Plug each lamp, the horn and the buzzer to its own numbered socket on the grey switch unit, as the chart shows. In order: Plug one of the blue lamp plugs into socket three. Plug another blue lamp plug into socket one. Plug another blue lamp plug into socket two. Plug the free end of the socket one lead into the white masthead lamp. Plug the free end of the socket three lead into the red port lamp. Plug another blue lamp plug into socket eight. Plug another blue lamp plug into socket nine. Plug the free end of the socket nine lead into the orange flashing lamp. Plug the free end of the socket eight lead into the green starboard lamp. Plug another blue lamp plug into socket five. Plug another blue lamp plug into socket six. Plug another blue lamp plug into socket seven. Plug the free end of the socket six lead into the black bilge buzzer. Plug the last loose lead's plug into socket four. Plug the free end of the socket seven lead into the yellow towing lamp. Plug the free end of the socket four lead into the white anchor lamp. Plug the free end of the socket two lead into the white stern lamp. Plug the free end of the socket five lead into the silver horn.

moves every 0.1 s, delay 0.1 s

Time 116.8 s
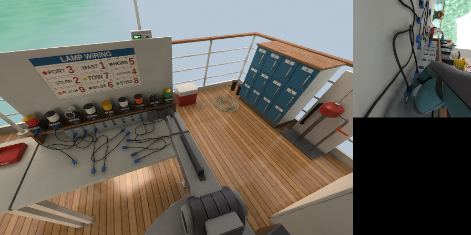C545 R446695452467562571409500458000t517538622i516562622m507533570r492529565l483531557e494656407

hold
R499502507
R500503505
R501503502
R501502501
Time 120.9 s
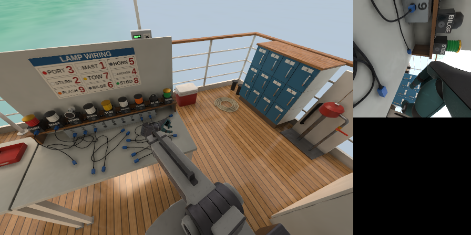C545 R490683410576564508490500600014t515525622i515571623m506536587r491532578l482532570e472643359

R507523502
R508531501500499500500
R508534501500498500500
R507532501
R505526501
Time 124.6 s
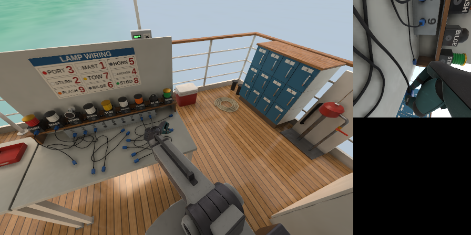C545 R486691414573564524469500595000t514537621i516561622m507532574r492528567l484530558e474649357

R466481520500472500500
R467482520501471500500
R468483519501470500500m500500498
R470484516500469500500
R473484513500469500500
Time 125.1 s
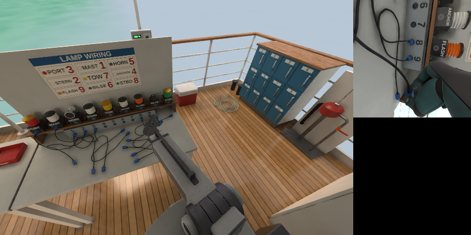C545 R467680425553563557427501568000t515537621i516561622m507532571r492528565l483531556e476641359

R477484507501470501500
R482485503501472501500
R483485499500473501500
R483485494500471501500
R480485491500469501500
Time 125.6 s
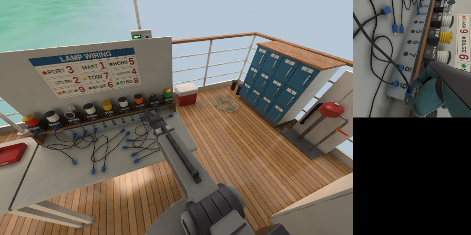C545 R454672428518563576403501522000t515537621i516561622m507532570r492528565l483531556e484634364

R475485494500468501500
R472488501500470501500
R473494511500477502500
R478500518500485501500
R487504517
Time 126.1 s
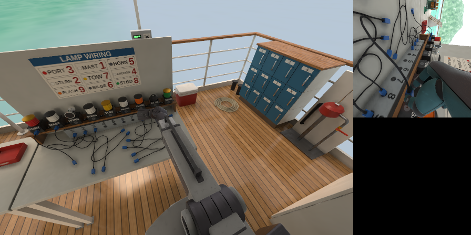C545 R439665426478561576404501472000t515537621i516561622m507532570r492528565l483531556e486629376

R494505511
R498503505500499501500
hold
hold
hold
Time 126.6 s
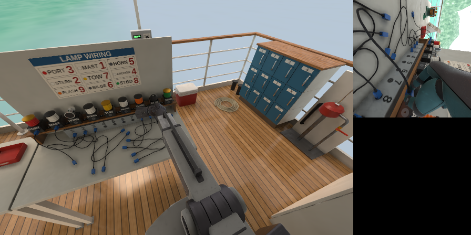C545 R435666431472561574406500465000t515537621i516561622m507532570r492528565l483531556e484631383

R500503508499500500500
R500506516499499500500
R500507519499498500500
R499505518
R499504518499499499500
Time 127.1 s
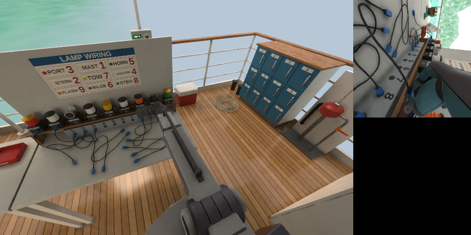C545 R435668436471562573407500464000t515537621i516561622m507532570r492528565l483531556e484633389

R498503517499499499500
R498501514
R498500510
R498500507
R498500506
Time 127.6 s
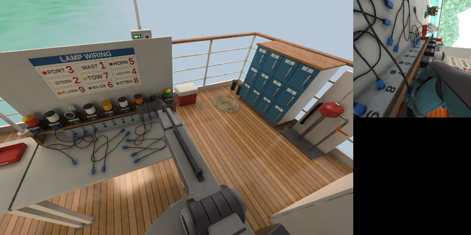C545 R434669443471563572407500462000t515537621i516561622m507532570r492528565l483531556e483633397

R498500504
R499500503
hold
hold
hold
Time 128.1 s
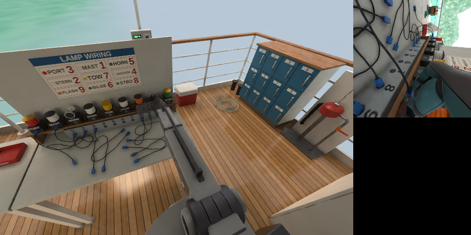C545 R433669445471563572407500462000t515537621i516561622m507532570r492528565l483531556e482633399

R501501504
R501501505
R501500506
R501500507
R500501508
R499501508
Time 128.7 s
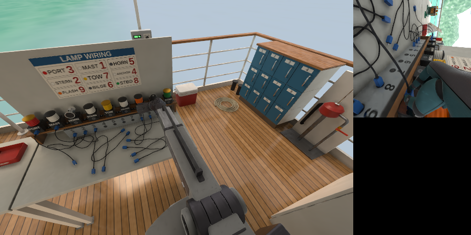C545 R433669446471563572408500462000t515537621i516561622m507532570r492528565l483531556e482633400

R499501509
R499501510
R499501511
R499502510
R499502508t506533480
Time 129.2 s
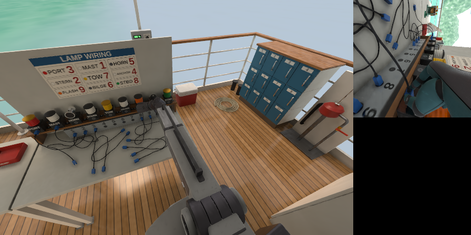C545 R432669447470563572408500462000t516538621i516562622m507532570r492528565l483531556e481633402

Rt504533480i508461481
R500502505
R501502503
R502502501
R502502500
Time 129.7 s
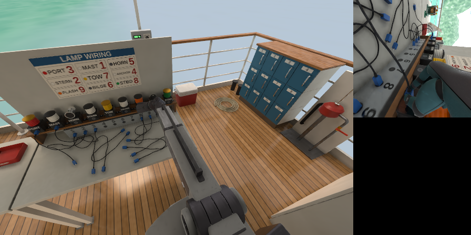C545 R432669447471563572408500462000t516538621i516562622m507532570r492528565l483531556e481633401

hold
R501501501500500500500
hold
hold
Rt503518492i504479494
R501501502t501500500i500499500r500501500l500500499
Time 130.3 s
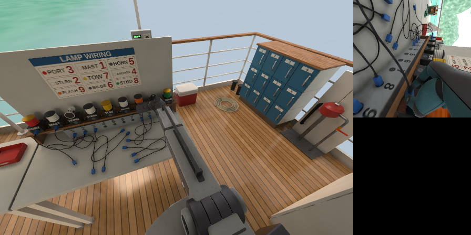C545 R432669446471563572407500462000t515538621i516562622m507532570r492528565l483531556e481633400

R501500502t500499500i499500500r500501500l501500500
R501499500i499501500r500499500l500500501
R503494495t500500499i499500500r500499500l500500501
R507490487t500500499i500501500
R515487473t500495499i499504500m500500501l500500501
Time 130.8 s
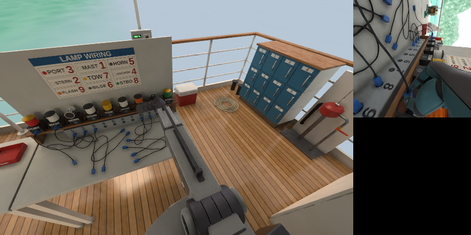C545 R433668445471563572407500462000t515536621i516565623m507532570r492528565l483531556e482632399

R523486465t500490501i499508501m500500503r500501505l500500502
R530486483500503500500t500489501m499502511r500501506l500500508
R534487508500508500500i500503500m500501508r500500506l500501511
R535494519499518500500t500496501m500501508r499502508l499501508
R533502517499527500500i500499500m500501506r499501503l500500502
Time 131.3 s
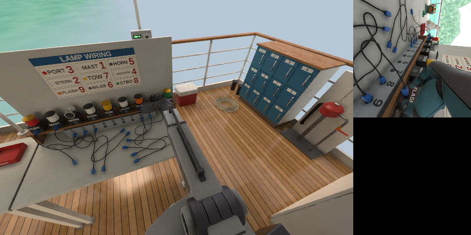C545 R447661438477563574405500470012t515525621i515571623m507533579r492529572l483531564e492626388

R531509514500531500500r500501503l500501502
R529512513500533500500r500502503l500501505
R526515513500533499500m500501503r500501502l500501502
R523515515500533499500m500501502r500501502l500501502
R521516517501533500500m500501502l500500502
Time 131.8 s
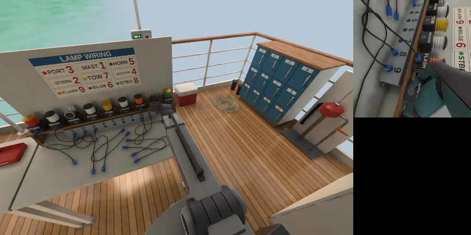C545 R465667446520565574403500526014t515524622i515571623m507534585r492531578l482532569e492630381

R521517519501533500500m500502501
R523518521501532500500l500500501
R525518522501531499500l500500501
R523520520501524499500
R519520517501516499500
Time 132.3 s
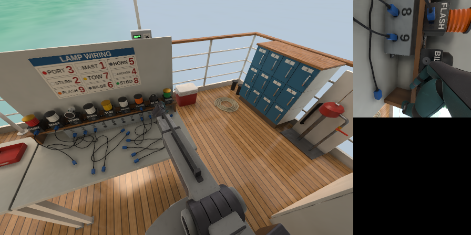C545 R479676456557565551433500574015t515524622i515571623m507536586r492531578l482532570e482637387

R512518511500509499500
R506514506
R502508503
hold
hold
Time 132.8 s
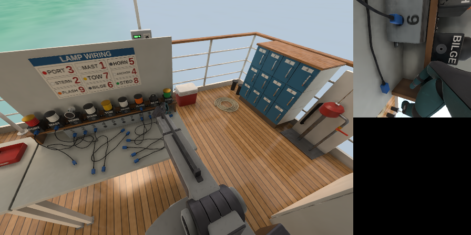C545 R484683460562564545442500581015t515524622i515571623m507536586r492531578l482532571e480644393

R500500500
R500502501
R501511504
R503521508500501501500
R503530510500502501500
R503535510500502500500
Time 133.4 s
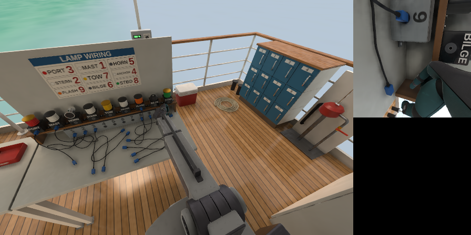C545 R484689462562564544442500582015t515524622i515571623m507536586r492531578l482532571e481648395

R503532509
R502526506500501500500
R501517503
R501510501
R501504500
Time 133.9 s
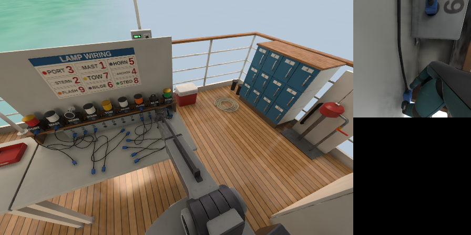C545 R485703465564564543444500583015t515524622i515571623m507536586r492531578l482532571e480661399

hold
hold
R500500501t500502500i500495500
Rt500505500i501492499
Rt500505500
Rt500505500
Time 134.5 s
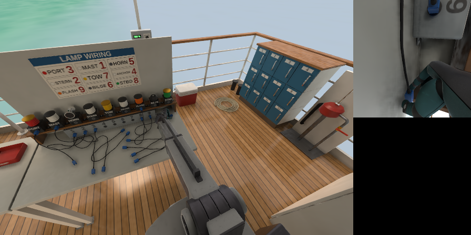C545 R485703465564564543444500583009t515527622i515565623m507536586r492531578l482532571e480662399

Rt500504500i499500500
Rt500504500i500501500
Rt500504500
Rt500505500i500499500
Rt500505500i500501500
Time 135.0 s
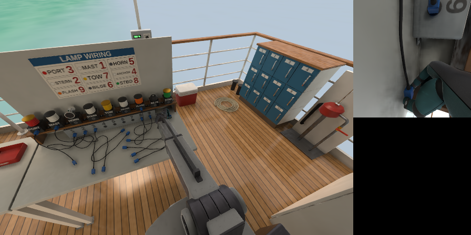C545 R485703465564564543444500583002t515533622i516564622m507536586r492531578l482532571e480662399

Rt500505500
Rt500506498i500497500
Rt502519491i503480495m500498497r500499496l501500497
Rt504530482i506466486m500498496l502499496
Rt505533480i507462483m500498496r500499496
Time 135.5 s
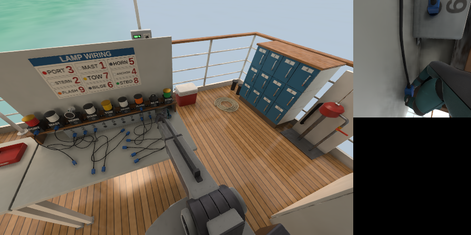C545 R485703465564564543444500583000t515538621i516563622m507536585r492531577l482532569e480662399

Rt506535479i508461482m500498496r500499496l502499496
Ri507463482m500498496r500499496l501499496
R500499500m500499496r500499496l501499496
R502494496t506536479m500499496r500499496l501499496
R503486492500499500500m500499496r500499496l501500496
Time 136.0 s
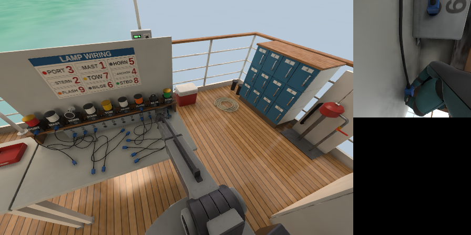C545 R485703465564564543444500583000t515538621i516562622m507533579r492529572l484530563e480662399

R506475485500492500500m500499496r500499496
R507468480500485500500t506536478m500499496r500499496
R507471484500480500500m500499496r500499496l500500498
R504478491500478499500m500499496r500500496
R504482496500478499500
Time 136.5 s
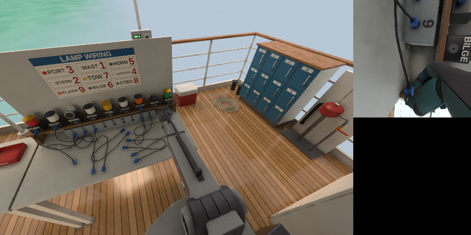C545 R487690457552564556427500568000t515538621i516562622m507532574r492528567l484530558e490651390

R504483497500479500500m500500497l500501499
R504484498500479500500
R504485498501479500500m500501498r499501498
R504485497500478500500
R506482493500472500500
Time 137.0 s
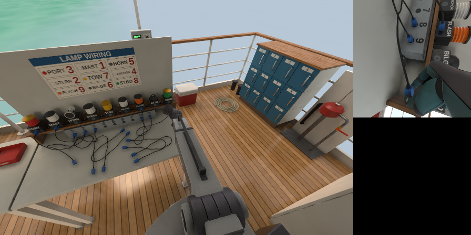C545 R488681455528563573406501535000t515538621i516562622m507532570r492529565l483531556e505643387

R507478488500465501500
R509474485501463502500
R509473485501465502500
R506476492501472501500
R501483501500481500500
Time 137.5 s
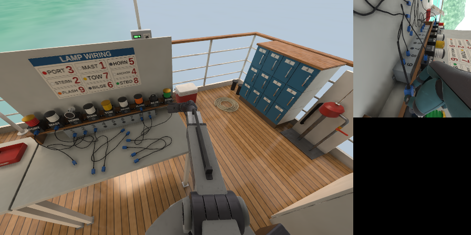C545 R490669448482561577403500477000t515538621i516562622m507533570r492529564l483531556e525634393

R498493508499490500500
R497501510
R497503507
hold
hold
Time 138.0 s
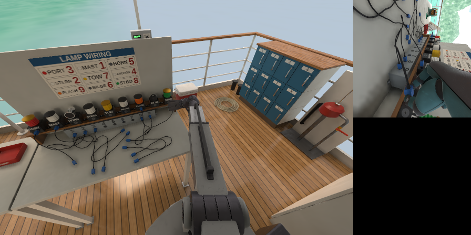C545 R489666451473562574406500465000t515538621i516562622m507533570r492529564l483531556e529631401

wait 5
R501500499
R502502494
R504506489
R505518486
R505531486499500500500
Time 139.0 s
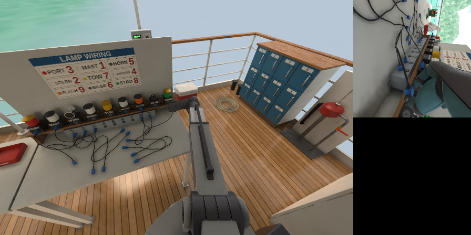C545 R490667448473561574406500465000t515538621i516562622m507533570r492529564l483531556e530632398

R504540490
R503544495498500499500
R501545497
R500544497498500499500
R500539498498500499500
